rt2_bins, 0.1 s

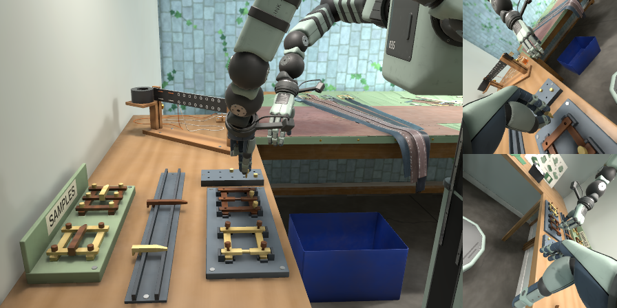R 328 -208 68, -1 0 -100, 36 93 -1, 81, tips 13 -10 103, 18 89 104, 3 90 105, -11 90 102. L 433 22 68, 0 0 -100, -8 100 0, 0, tips 11 -33 104, 21 -47 107, 5 -43 103, -8 -36 48. Base. Camera 440 859 399, 3 -94 -34, -100 -3 1

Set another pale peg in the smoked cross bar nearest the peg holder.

0 128 128 128 128 128 128 0 128 128 128 128 128 128 128 128 128 128 128 128 126 132 126 128 128 128 255 128 128 128 128 128 128 128 128 128 128 128 128 128 128 128
